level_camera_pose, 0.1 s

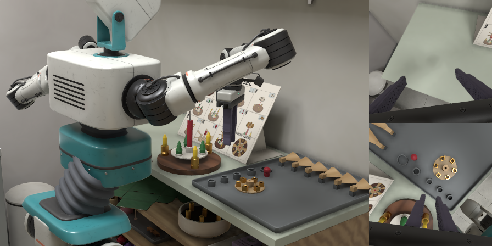R 150 481 1488, 0 100 1, -42 1 -91, 27. L -286 460 1931, 24 87 44, 87 0 -48, 128. Base. Camera 618, 1 28 96, 100 -2 0
R538620622500600501458501409027 L428615733524587544587500452128 B500500500

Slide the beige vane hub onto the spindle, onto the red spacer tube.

R545626613500600500454500411027 L428615733524587544588500452128
